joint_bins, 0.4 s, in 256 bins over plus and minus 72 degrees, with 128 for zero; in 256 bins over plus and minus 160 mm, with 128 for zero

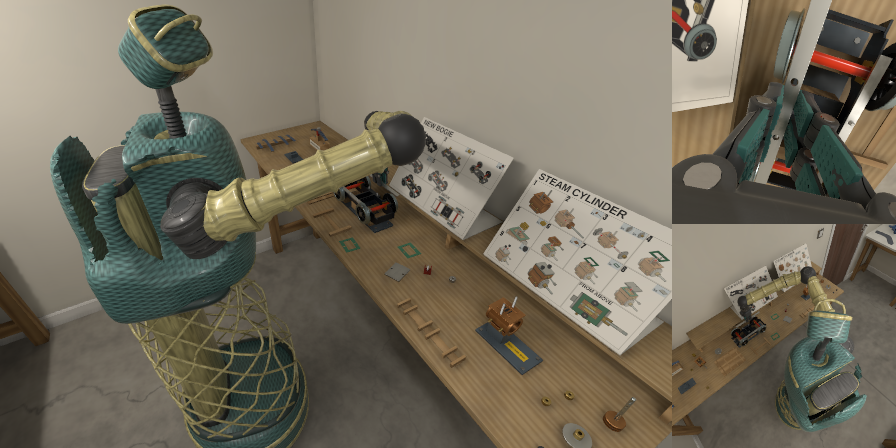R joints 110 8 69 95 -77 -70 -21, 699 184 165, 10 1 -99, -97 -22 -10, 14. Torso joints 724. Base. Camera 226 -985 883, 19 78 -60, 96 -26 -4

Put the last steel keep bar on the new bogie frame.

122 120 128 119 133 126 126 0 128 128 128 128
